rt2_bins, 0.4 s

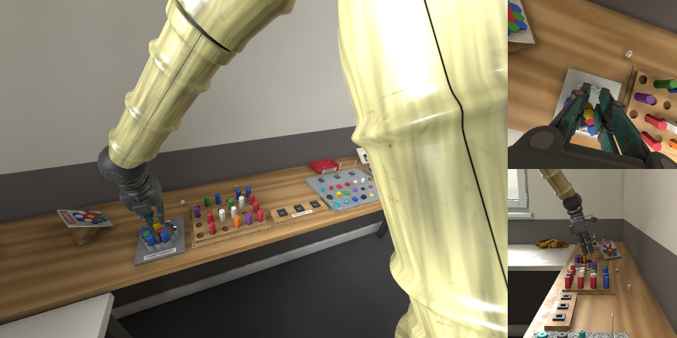R 597 195 89, 29 4 -96, 14 -99 0, 17. Camera 138 -17 511, 83 -16 -53, -19 -98 0

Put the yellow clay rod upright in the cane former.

0 128 128 117 128 128 128 224
